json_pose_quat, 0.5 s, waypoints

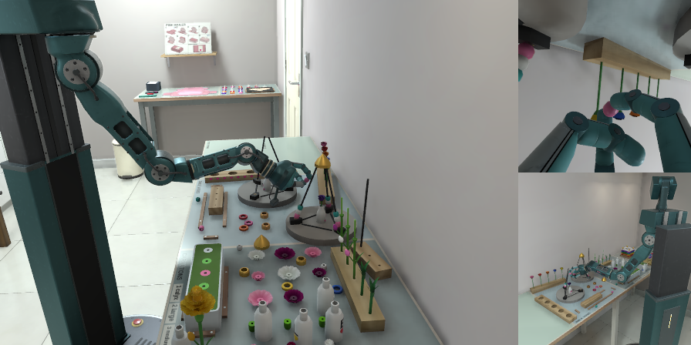R 578 408 100, 48 77 -42, -70 62 35, 22, tips 0 29 104, 14 8 149, -12 7 154. Base. Camera 951 -783 620, -39 85 -36, 91 41 -3
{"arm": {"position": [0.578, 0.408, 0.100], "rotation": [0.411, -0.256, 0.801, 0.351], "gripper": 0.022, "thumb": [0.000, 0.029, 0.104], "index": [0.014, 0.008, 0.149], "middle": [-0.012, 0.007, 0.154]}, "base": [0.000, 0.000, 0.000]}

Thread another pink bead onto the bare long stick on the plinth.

{"arm": {"position": [0.571, 0.399, 0.102], "rotation": [0.407, -0.103, 0.807, 0.415], "gripper": 0.008, "thumb": [0.000, 0.028, 0.104], "index": [0.010, 0.007, 0.148], "middle": [-0.006, 0.003, 0.151]}, "base": [0.000, 0.000, 0.001]}
